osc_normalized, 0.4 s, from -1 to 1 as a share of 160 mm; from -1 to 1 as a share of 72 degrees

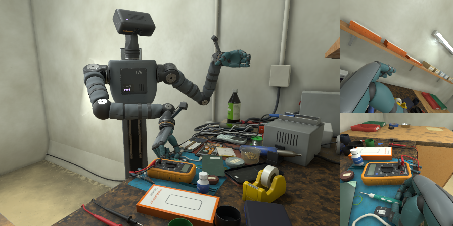R 471 115 2, 45 34 -82, 60 -80 0, 2, tips 18 33 106, 18 56 109, 7 44 68, -10 41 61, -21 40 55. L 321 388 356, 79 -56 -24, -61 -76 -23, 96, tips 15 12 123, 21 -106 124, 4 -106 125, -13 -107 122, -28 -104 102. Camera 1174 -46 342, -96 20 -22, 20 98 -1

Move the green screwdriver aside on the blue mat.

[-0.053, -0.126, 0.117, -0.012, 0.013, 0.049, 1.00, 0.000, 0.000, 0.000, 0.004, -0.011, -0.007, 0.000, 0.000, -0.008, 0.001, 0.003, -0.007, -0.002, 0.000, -0.006, 0.000, 0.000, 0.000, 0.000, 0.000, 0.000, -1.00, 0.000, 0.000, 0.000, 0.000, 0.000, 0.000, 0.000, 0.000, 0.000, 0.000, 0.000, 0.000, 0.000, 0.000, 0.000]
